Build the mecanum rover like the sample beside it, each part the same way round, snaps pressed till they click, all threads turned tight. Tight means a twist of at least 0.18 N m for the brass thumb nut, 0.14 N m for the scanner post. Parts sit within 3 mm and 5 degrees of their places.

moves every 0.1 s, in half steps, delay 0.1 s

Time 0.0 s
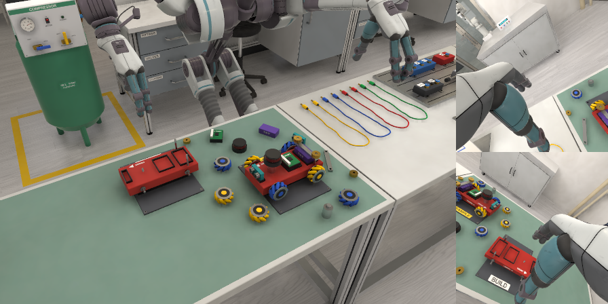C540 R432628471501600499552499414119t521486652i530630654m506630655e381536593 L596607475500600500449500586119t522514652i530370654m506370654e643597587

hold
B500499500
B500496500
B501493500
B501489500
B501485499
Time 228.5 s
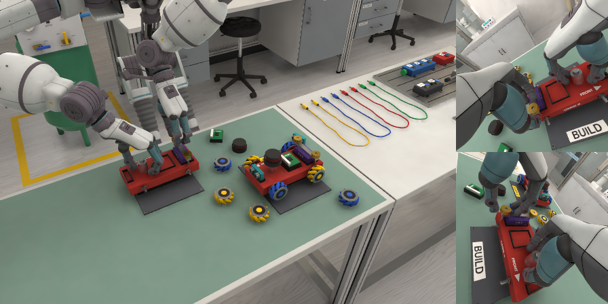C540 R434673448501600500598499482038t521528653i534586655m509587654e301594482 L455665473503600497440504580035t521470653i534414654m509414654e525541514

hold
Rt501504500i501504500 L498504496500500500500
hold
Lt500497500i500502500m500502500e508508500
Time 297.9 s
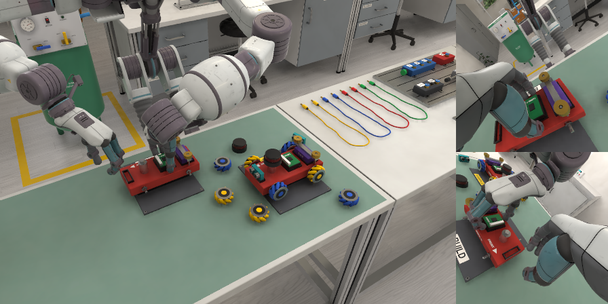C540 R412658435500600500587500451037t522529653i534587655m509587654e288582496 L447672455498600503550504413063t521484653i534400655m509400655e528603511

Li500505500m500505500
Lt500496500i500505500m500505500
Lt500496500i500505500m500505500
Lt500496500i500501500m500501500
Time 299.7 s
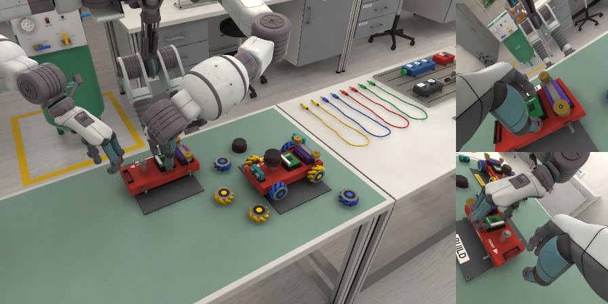C540 R412658436500600500587500451037t522529653i534587655m509587654e288582496 L447673455498600501550502413049t521477653i534408654m509408653e528604511

L502552498504500500500
L504552494512500506500
L504552496506500506500
L504554500498500506500
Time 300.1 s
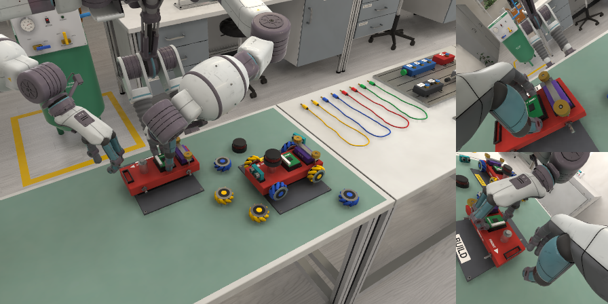C540 R412658436500600500587500451037t522529653i534587655m509587654e288582496 L447673455496600502550503413049t522477653i534408654m509407654e528604512

L502552500502500498500
L500552496508500490500
L500552496508500490500
hold
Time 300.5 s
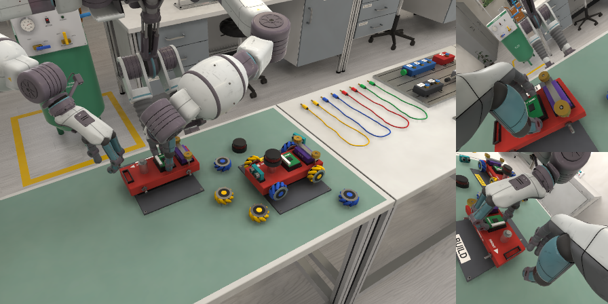C540 R412658436500600500587500451037t522529653i534587655m509587654e288582496 L447673455500600503550503413049t521478653i534408654m509408653e526604511

L502552498
hold
L502546498
L502522498502500502500e504504502
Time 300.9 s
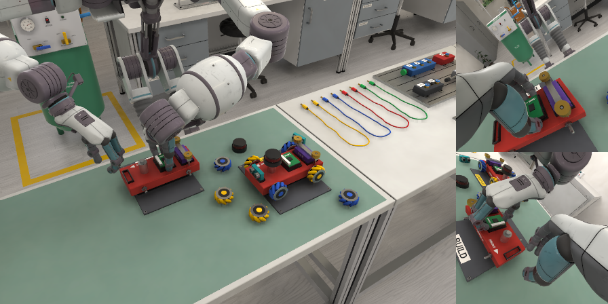C540 R412658436500600500587500451037t522529653i534587655m509587654e288582496 L447673456500600503550503413049t521478653i534409654m509408653e526604510

L504496498500500504500
L502492498
L502492500
hold
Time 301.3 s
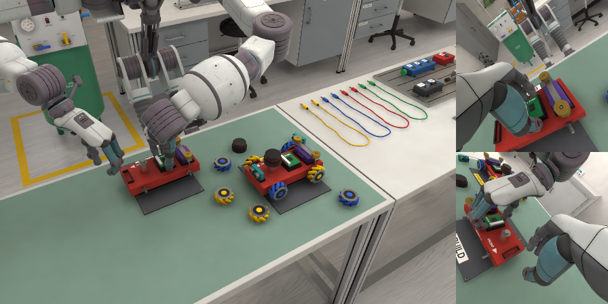C540 R412658435500600500587500451037t522529653i534587655m509587654e288582496 L447672455498600503550503413049t521477653i534408655m509408654e528603511

hold
hold
Rt500496501i499506501m499495498
Rt499483503i496520503m498480484
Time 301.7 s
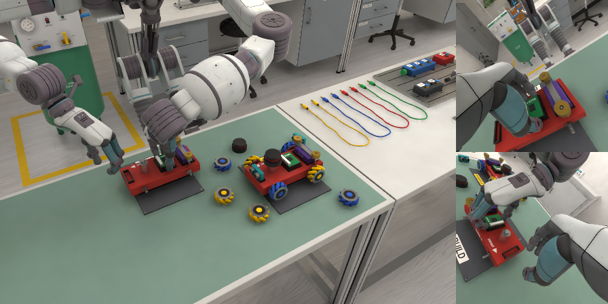C540 R412658435500600500587500451038t522529653i534588655m509586654e288582496 L447672455498600503550503413049t521477653i534408655m509408654e528602511

Rt500470501i492533500m498468461
Rt501466499i491533498m500475453
Rt501472496i493523496m501488462
Ri495512497m501498476
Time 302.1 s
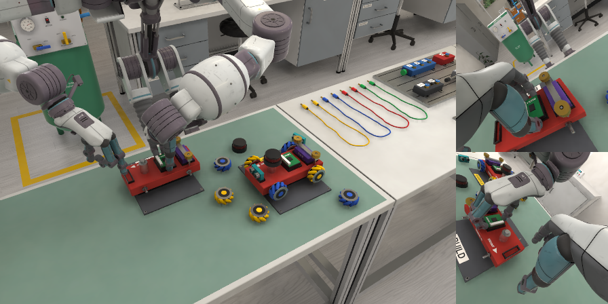C540 R412658435500600500587500451077t522493654i525626654m508555606e288582496 L447672455498600503550504413049t521477653i534408655m509408654e528602511

Rm501499488
Rm500499493
Rt499506501i499499500 Lt503463490i498519496m499519494
Rt499510501i499495501m500500499 L500496500t501487498i499506499m500507498
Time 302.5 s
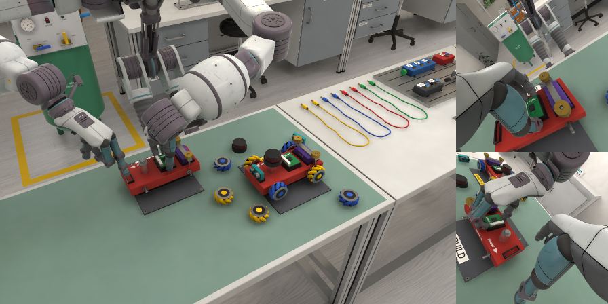C540 R412658435500600500587500451084t522487652i522629653m508554593e288582496 L447672455498600503550504413049t521477653i534408655m509408654e528602511

Rt499512501i499492502 Lt500501500i500499500m500499500
Rt500512500i500490501 L500498502
Rt500506500i500490501 L500500502i500499500m500499500
Rt500505500i500489500 L500504500t500499500i500499500
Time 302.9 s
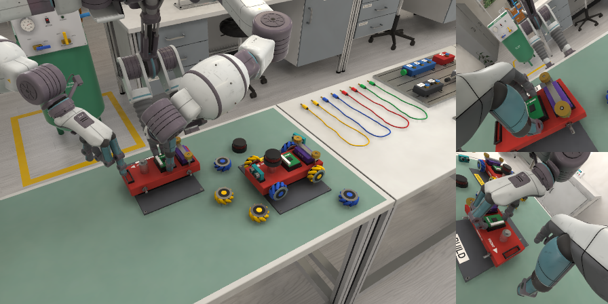C540 R412658435500600500587500451063t521502653i521618655m508554593e288582496 L447672455498600503550503413054t521481653i534406655m509406655e528602511

Rt500507500i500497500 L500498500t500501500i500497500m500497500
Rt501518500i501488501m500500497 L500464500t500506500i500493500m500493500
R506498502t500502500i500499500m500501500 L504428504t500509500i500491500m500490500
R532490515500502500500t500503500i500495500m500500499 L527424525i499492500m500491500
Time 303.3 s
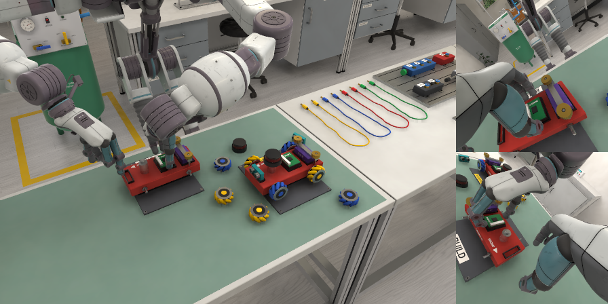C540 R412658435500600500587500451046t522514653i522607655m508554591e288582496 L447664455498600503550503413065t521485653i534400655m509399655e530598511

R563486528500504500500t500492500i500503499m500500502 L556446550t500503500i499496500m500496500
R593488539500504500500t500495500 L582470569i500499500m499500500
R611494546500506502500i500502500m500500501e560536430 L594490579t500499500i500501500m500502500
R618498550500508500500 L597502581
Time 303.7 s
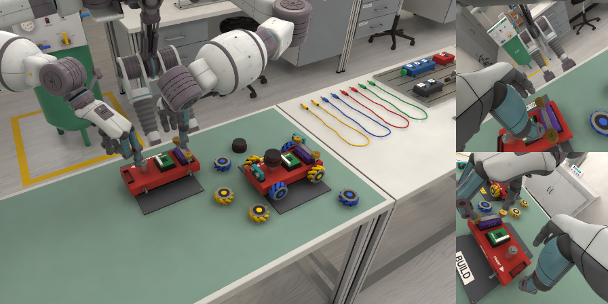C540 R430656443500600501586500448055t521506653i522610655m508554593e297588485 L462656469498600502550502413071t521488653i534396655m509396655e548594522

R616498550498506500500 L595502581502500500500t500499500
R614502550500506500500 L593504583
R614500550500506500500e604548425 L593502585
R616500550498506500500e614544428 L595504585500500500500
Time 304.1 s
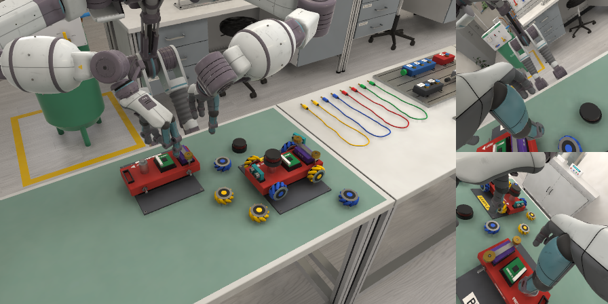C540 R455656454500600501583500444056t521506653i522610655m508554593e317599468 L482656486498600501550502413070t521488653i534397655m509397655e568594540

R616500550498506500500e622544434 L597504583
R614502552500506500500e630550444 L597504583502500498500
R614498550500508498500e636544452 L595500583
R614500550498508498500e639538458 L593502583
